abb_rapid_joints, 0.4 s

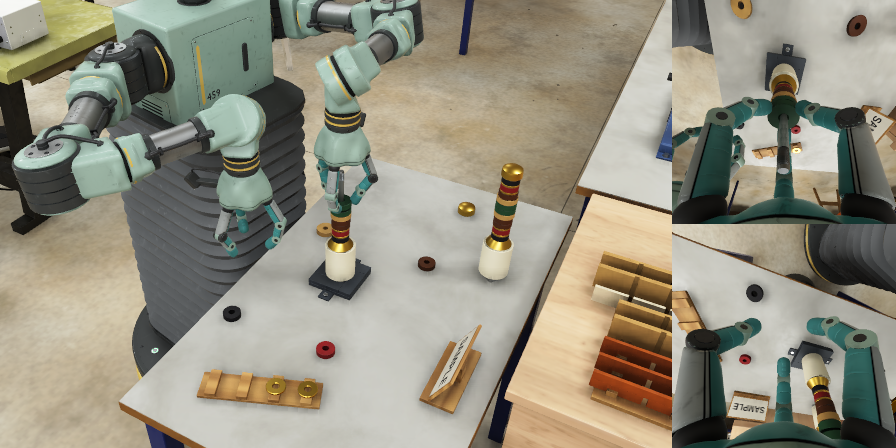R joints 94 53 -87 126 -123 115 125, 396 -236 139, 0 0 -100, 0 100 0, 59, tips 0 -38 146, 33 19 146, -32 18 146. L joints 102 -2 -91 76 -114 111 91, 489 -92 192, 0 0 -100, 64 76 0, 31, tips 0 23 146, 21 -12 146, -20 -11 146. Torso joints 294. Base. Camera 1112 -852 888, -51 61 -61, 76 65 1
T_ROB_R: MoveAbsJ [93.7,53.2,-86.6,126.1,-122.7,114.8,125.1], vmax, fine, tool0;
T_ROB_R: g_MoveTo 59.0;
T_ROB_R: Set_thumb [0.0,-37.5,146.2];
T_ROB_R: Set_index [32.8,18.7,146.2];
T_ROB_R: Set_middle [-32.4,18.3,146.1];
T_ROB_L: MoveAbsJ [102.3,-1.7,-90.9,76.0,-114.3,111.5,91.3], vmax, fine, tool0;
T_ROB_L: g_MoveTo 31.2;
T_ROB_L: Set_thumb [0.0,23.4,145.6];
T_ROB_L: Set_index [21.3,-11.6,145.6];
T_ROB_L: Set_middle [-20.3,-11.2,145.7];
Set_torso [294.1];
Set_base [0.0,0.0,0.0];

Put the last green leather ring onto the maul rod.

T_ROB_R: MoveAbsJ [93.5,52.3,-86.2,126.4,-122.6,115.0,126.6], vmax, fine, tool0;
T_ROB_R: g_MoveTo 59.2;
T_ROB_R: Set_thumb [0.0,-36.8,146.1];
T_ROB_R: Set_index [32.3,18.2,146.0];
T_ROB_R: Set_middle [-32.6,18.3,146.0];
T_ROB_L: MoveAbsJ [103.4,-1.8,-90.7,75.6,-113.7,112.2,90.7], vmax, fine, tool0;
T_ROB_L: g_MoveTo 31.8;
T_ROB_L: Set_thumb [0.0,25.6,145.6];
T_ROB_L: Set_index [22.4,-12.6,145.6];
T_ROB_L: Set_middle [-21.4,-12.3,145.7];
